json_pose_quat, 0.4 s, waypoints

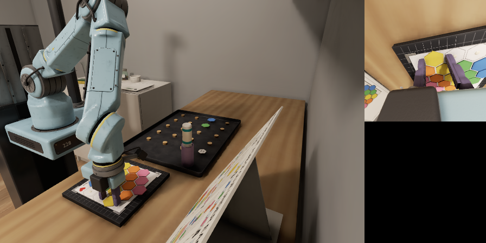R 536 -163 807, 1 0 -100, -100 -1 -1, 38. Base. Camera 883 -437 1184, -45 80 -39, 88 48 -2
{"arm": {"position": [0.536, -0.163, 0.807], "rotation": [0.004, -0.712, 0.702, -0.002], "gripper": 0.038}, "base": [0.000, 0.000, 0.000]}

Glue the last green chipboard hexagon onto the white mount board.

{"arm": {"position": [0.534, -0.143, 0.830], "rotation": [0.005, -0.712, 0.702, -0.003], "gripper": 0.043}}
